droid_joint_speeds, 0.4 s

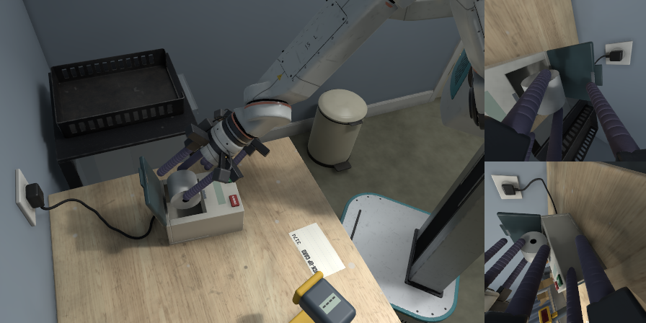R joints 80 -15 78 62 46 17 -100, 599 462 954, 32 85 -41, 56 -52 -65, 50. L joints 151 12 -27 115 20 16 -107, 616 579 1038, 57 47 -68, 52 43 74, 67. Torso joints 753. Camera 312 997 1694, 24 -60 -76, -91 -42 5

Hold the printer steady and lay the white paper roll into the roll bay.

[0.00, 0.01, 0.01, 0.01, -0.01, 0.01, 0.00, 0.58, -0.21, 0.21, 0.12, -0.02, -0.16, 0.32, -0.07, 0.50, -0.001]
